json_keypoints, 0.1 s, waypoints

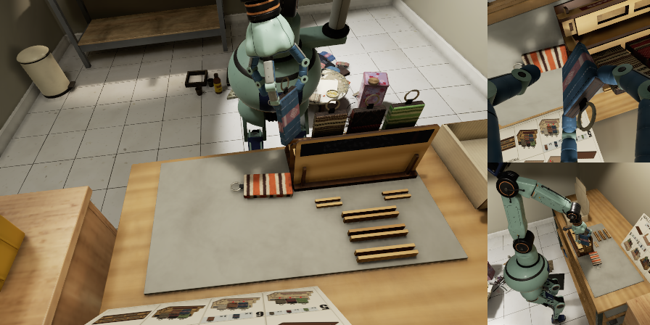R 351 -56 238, 20 15 -97, 70 67 25, 66, tips 0 -42 147, 35 21 146, -35 21 146. Base. Camera 845 -143 612, -65 -1 -76, 9 99 -8
{"arm": {"points": [327.4, -74.2, 353.9, 321.3, -85.0, 227.0, 381.4, -26.9, 248.5], "thumb": [0.0, -41.8, 146.8], "index": [35.4, 20.9, 146.2], "middle": [-34.8, 20.8, 146.4]}, "base": [0.0, 0.0, 0.000]}

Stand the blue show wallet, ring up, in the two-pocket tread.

{"arm": {"points": [299.7, -30.0, 352.7, 294.9, -40.2, 226.3, 361.0, 4.6, 247.2], "thumb": [0.0, -41.9, 146.9], "index": [32.7, 20.7, 146.3], "middle": [-32.6, 20.4, 145.8]}, "base": [-0.3, 0.4, 0.000]}
